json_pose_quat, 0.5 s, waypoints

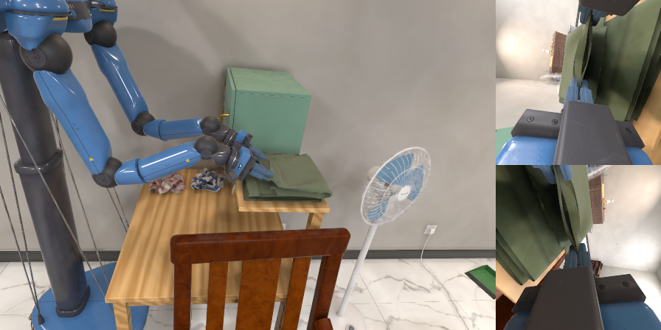R 701 -232 429, 92 1 -40, 40 0 92, 6. L 701 -111 427, 86 -33 -38, -40 0 -91, 7. Base. Camera 496 -1095 932, 14 87 -47, 99 -10 10
{"right": {"position": [0.701, -0.232, 0.429], "rotation": [0.385, 0.589, 0.594, 0.389], "gripper": 0.006}, "left": {"position": [0.701, -0.111, 0.427], "rotation": [0.280, -0.519, 0.649, -0.481], "gripper": 0.007}, "base": [0.000, 0.000, 0.000]}

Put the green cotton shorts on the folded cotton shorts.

{"right": {"position": [0.682, -0.231, 0.411], "gripper": 0.005}, "left": {"position": [0.682, -0.109, 0.409], "rotation": [0.277, -0.521, 0.649, -0.480], "gripper": 0.005}}
